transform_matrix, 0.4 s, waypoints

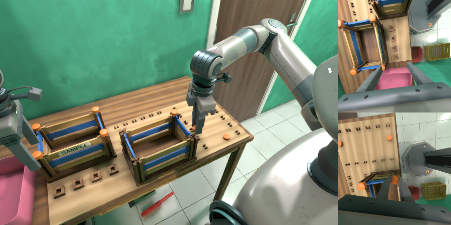R 418 -51 184, 0 -1 -100, -94 35 0, 28. L 553 450 237, 0 0 -100, -100 9 0, 90. Camera 61 303 713, 62 -40 -68, -54 -84 1
right matrix: -0.346 -0.938 -0.001 0.418 -0.938 0.346 -0.007 -0.051 0.007 -0.001 -1.000 0.184; gripper: 0.028
left matrix: -0.090 -0.996 -0.004 0.553 -0.996 0.090 -0.001 0.450 0.001 0.003 -1.000 0.237; gripper: 0.090

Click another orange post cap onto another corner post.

right matrix: -0.346 -0.938 -0.004 0.409 -0.938 0.346 0.000 -0.031 0.002 0.004 -1.000 0.180; gripper: 0.000
left matrix: -0.090 -0.996 -0.003 0.553 -0.996 0.090 -0.001 0.449 0.001 0.003 -1.000 0.238
